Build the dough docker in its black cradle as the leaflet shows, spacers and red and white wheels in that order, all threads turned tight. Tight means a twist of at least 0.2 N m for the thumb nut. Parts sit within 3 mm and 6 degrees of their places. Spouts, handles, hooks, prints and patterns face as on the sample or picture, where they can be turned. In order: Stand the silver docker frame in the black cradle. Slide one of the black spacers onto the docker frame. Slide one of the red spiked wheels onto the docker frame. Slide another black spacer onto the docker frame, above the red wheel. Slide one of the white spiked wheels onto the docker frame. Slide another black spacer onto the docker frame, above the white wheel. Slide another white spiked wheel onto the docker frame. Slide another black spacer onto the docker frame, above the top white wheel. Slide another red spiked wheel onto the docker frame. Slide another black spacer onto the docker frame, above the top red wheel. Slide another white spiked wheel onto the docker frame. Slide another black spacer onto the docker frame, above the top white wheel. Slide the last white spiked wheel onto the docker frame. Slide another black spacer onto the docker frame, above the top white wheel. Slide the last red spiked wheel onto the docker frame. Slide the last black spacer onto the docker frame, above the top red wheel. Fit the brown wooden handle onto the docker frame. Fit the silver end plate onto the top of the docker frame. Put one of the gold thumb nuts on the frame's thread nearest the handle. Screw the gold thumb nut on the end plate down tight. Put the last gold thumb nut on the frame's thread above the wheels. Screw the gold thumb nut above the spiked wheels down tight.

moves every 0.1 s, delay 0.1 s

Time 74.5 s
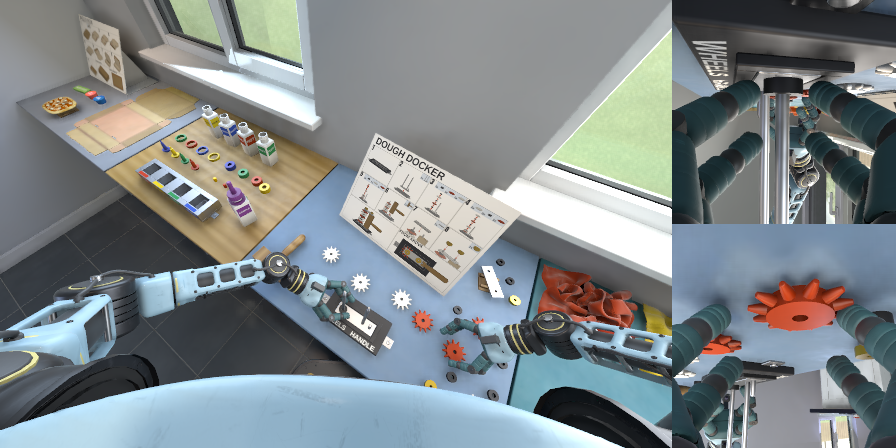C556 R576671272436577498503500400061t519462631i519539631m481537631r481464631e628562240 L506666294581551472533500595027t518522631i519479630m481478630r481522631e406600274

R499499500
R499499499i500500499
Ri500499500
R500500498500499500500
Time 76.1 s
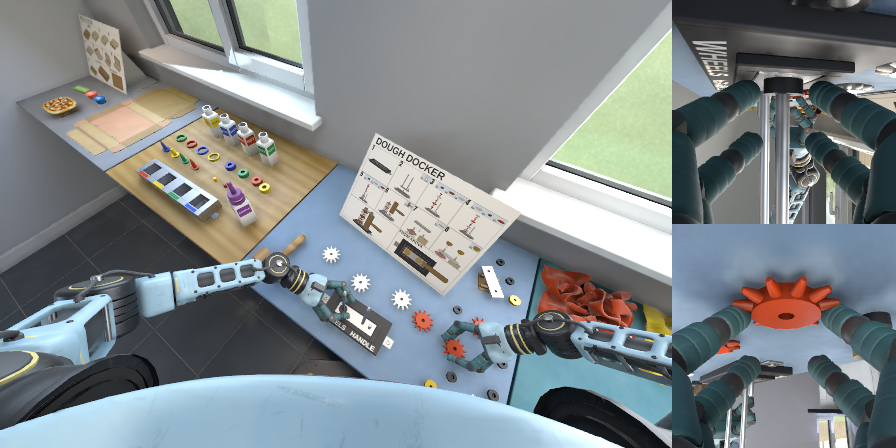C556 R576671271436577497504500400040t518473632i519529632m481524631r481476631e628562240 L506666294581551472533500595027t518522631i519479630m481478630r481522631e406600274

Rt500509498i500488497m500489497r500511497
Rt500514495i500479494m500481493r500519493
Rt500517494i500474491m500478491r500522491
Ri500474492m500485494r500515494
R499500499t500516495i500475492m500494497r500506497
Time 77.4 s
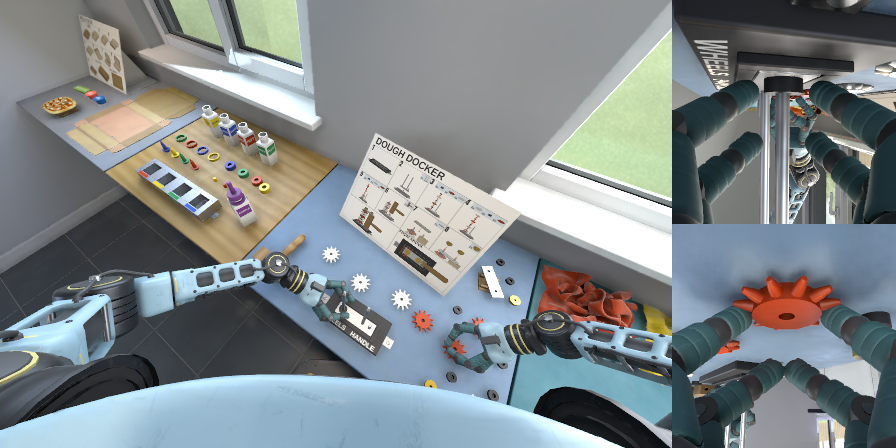C556 R576671271436577497504500400039t518474631i519529631m481508627r481491627e628561239 L505665294581551472533500594029t518522631i519477631m481478630r481522631e404598274

R482468505500488500500 L467471513501501502500t500503500i500497500m500496501r500503500
R469457508500479501500i500492498m500504501r500496501 L456471522503503506500
R457450512500470500500t500508498i500487497m500497499r500503499 L448473533505506513500
R448446516500462500500t500511497i500483496m500492497r500508497 L443478544508509520500
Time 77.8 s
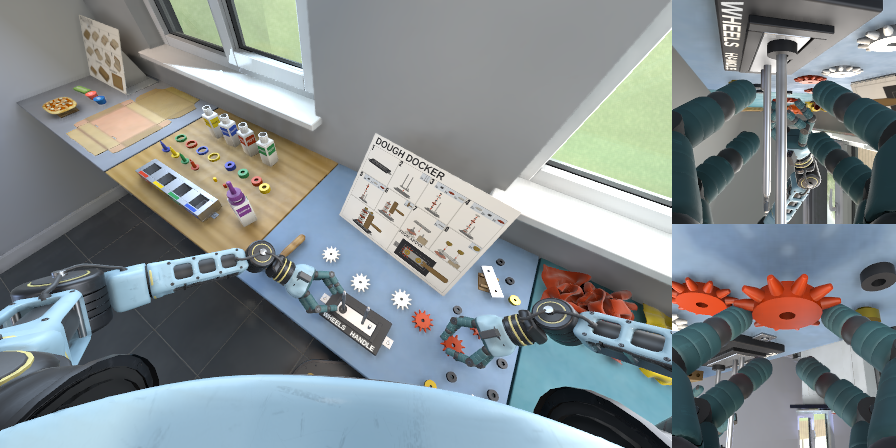C556 R568659273437576487521500402039t518474631i519530631m481516630r481484630e628559239 L493656300578556472534499594034t518525631i519475631m481475631r481524631e395589275

R443445518500458500500t500513497i500480495m500490496r500510496 L440481552512512526500r500501500
R441445518500456500500t500514496i500478494m500490496r500510496 L438484556514513529500e499466524
R439446518500455500500i500477493e472507580 L442486552514512528500
R436450519500455500500t500513496i500479494m500498499r500502499 L452489543513510523500
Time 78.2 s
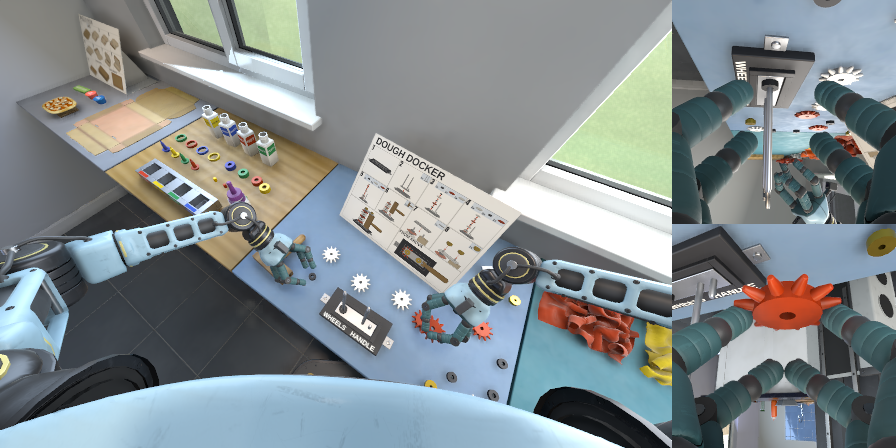C556 R549640279452577458566500425039t518474631i519530631m481507626r481493626e623561260 L472650317554580472547499588035t518525631i519474631m481475631r481525631e393577281

R431459520500456500500t500511498i500482496m500502501r500499501 L467492529509507516500
R427470521500456501500t500509498i500485497m500504502r500496502 L482496515505504509500
R430481518500461501500t500508498i500486497m500505502r500495502
R440490515500469501500t500507499i500489498m500505502r500494502 L498499500501501502500
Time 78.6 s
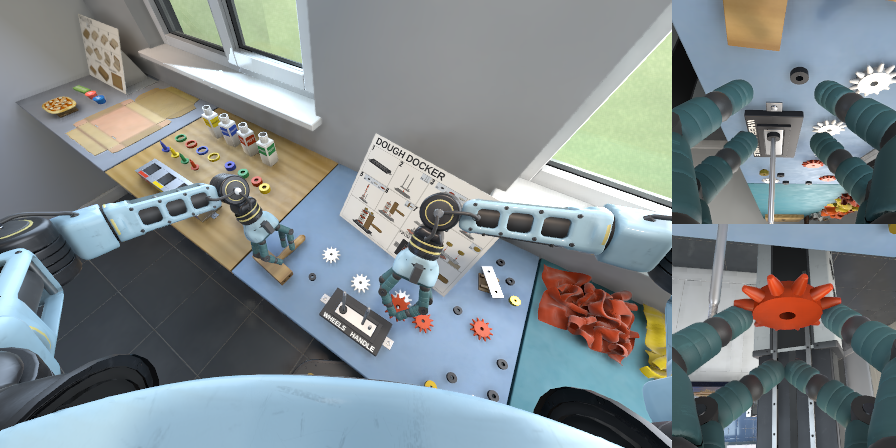C556 R526627285481577439595499470039t518474631i519530631m481509627r481491627e599563289 L461648326537590477554500584035t518525631i519474631m481475631r481525631e394574283

R458497509500479501500t500506499i500490498m500505502r500495502
R478500503i500489498m500503501r500497501
Rt500507498m500501500r500499500
Rt500506498i500490498m500501500r500499500 L502499499
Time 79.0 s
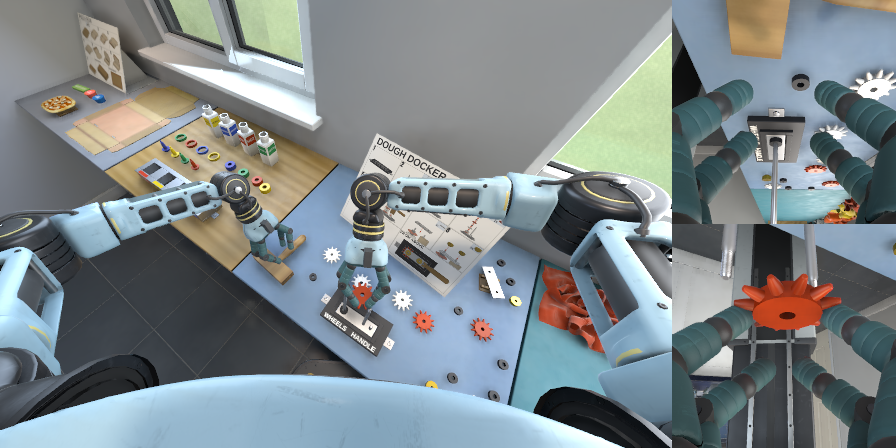C556 R513625288496576435600499494039t518474631i519530631m481514629r481486629e585564297 L461648326535591477554500584035t518525631i519474631m481475631r481525631e395574283

Rt500504499i500493499m500503501r500497501
hold
Rt500506499i500490498m500500499r500500499
Rt500507499i500489498m500498499r500502499
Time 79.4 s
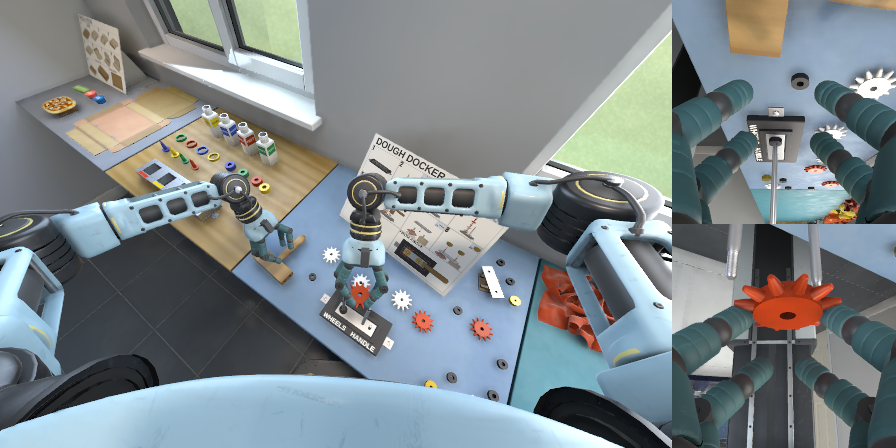C556 R513625288496577436600500494039t518474631i519530631m481516630r481484630e584564297 L461648327535591477554500584035t518525631i519474631m481475631r481525631e394574283

R502501499t500507498i500488497m500497499r500503499 L501499498
Rt500508498i500487497m500497499r500503499 L502499498
hold
Rt500507498i500488497m500499500r500501500
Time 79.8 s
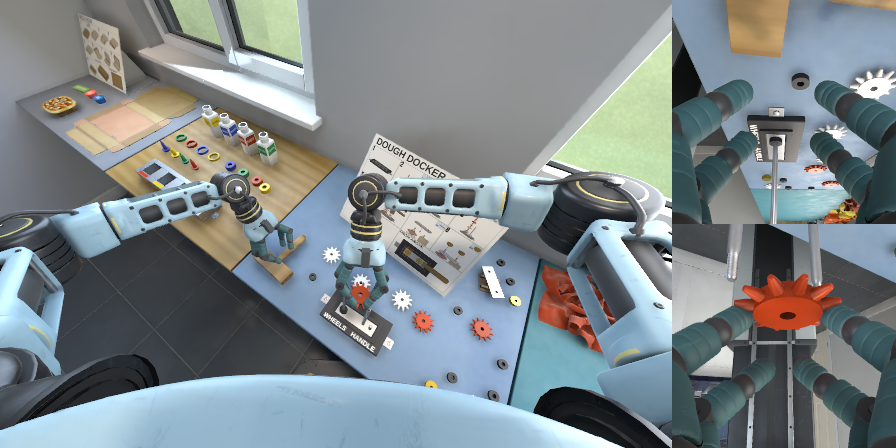C556 R513626289496577436600500493039t518474631i519530631m481513628r481487628e585565297 L461648326535591477554500584035t518525631i519474631m481475631r481525631e394574283

Rm500501500
Rr500499501
Ri500489498
R497500500i500488498
R492500501i500487497m500499500r500501499
R486501502t500508498
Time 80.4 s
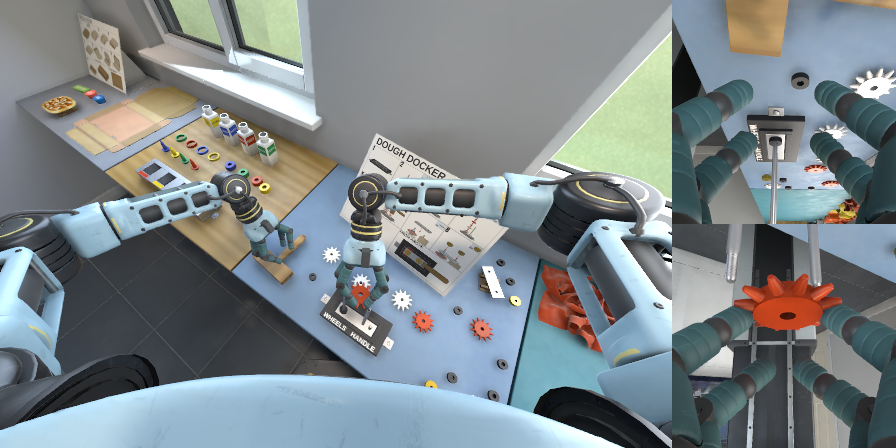C556 R512626289496577436600500493039t518474631i519530631m481513628r481487629e583565297 L461648326535591477554500584035t518525631i519474631m481475631r481525631e394574283

R482502503
R482502503
R486502502
R492503501
